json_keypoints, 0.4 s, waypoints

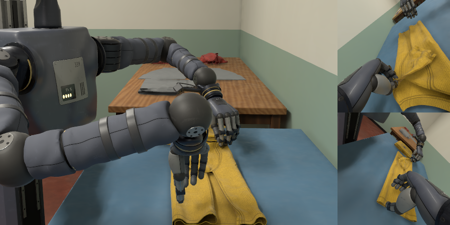R 527 -186 82, -5 10 -99, -41 90 11, 46, tips 15 17 125, 21 77 125, 4 77 126, -13 78 122, -28 80 109. L 460 247 48, 16 -15 -97, -72 66 -22, 0, tips 15 -43 122, 21 -57 125, 4 -54 124, -13 -51 122, -28 -53 110. Base. Camera 875 -950 438, -43 87 -23, 90 44 0
{"right": {"points": [532.7, -198.1, 201.2, 540.6, -216.1, 78.4, 513.6, -156.8, 85.5], "thumb": [14.6, 16.7, 124.5], "index": [21.2, 77.2, 125.4], "middle": [4.3, 77.3, 125.6], "ring": [-12.6, 77.9, 121.8], "little": [-27.9, 79.8, 109.4]}, "left": {"points": [440.0, 264.8, 165.5, 452.5, 253.4, 46.2, 467.0, 240.3, 50.7], "thumb": [15.1, -42.7, 122.2], "index": [20.5, -56.8, 124.7], "middle": [3.9, -53.9, 124.1], "ring": [-12.6, -50.9, 122.0], "little": [-27.9, -53.0, 109.6]}, "base": [0.0, 0.0, 0.000]}

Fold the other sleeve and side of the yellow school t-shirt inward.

{"right": {"points": [532.9, -198.3, 201.1, 540.8, -216.4, 78.3, 513.6, -156.9, 85.4], "thumb": [14.7, 16.4, 124.5], "middle": [4.3, 77.4, 125.6], "ring": [-12.6, 78.0, 121.8], "little": [-27.9, 80.0, 109.3]}, "left": {"points": [452.2, 276.9, 162.9, 464.5, 263.9, 43.9, 478.2, 250.1, 48.5], "thumb": [16.4, -52.6, 118.1], "index": [20.1, -48.8, 121.6], "middle": [4.1, -51.5, 123.1], "little": [-27.8, -53.8, 109.6]}, "base": [0.1, 0.0, 0.000]}
